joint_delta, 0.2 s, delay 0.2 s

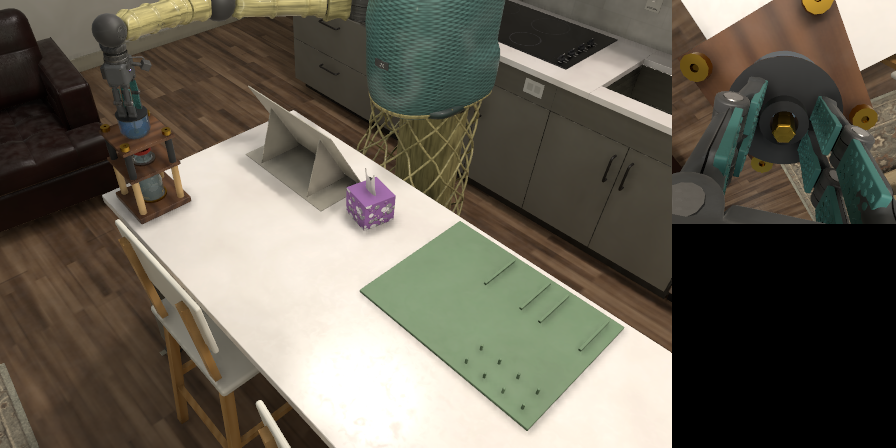R joints 97 28 96 52 89 101 72, 988 -268 352, 0 0 -100, 73 68 0, 38. Torso joints 761. Base. Camera 1579 1214 1250, -51 -53 -67, -72 69 1

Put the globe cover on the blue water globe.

R500500500501500500499516 B500500500
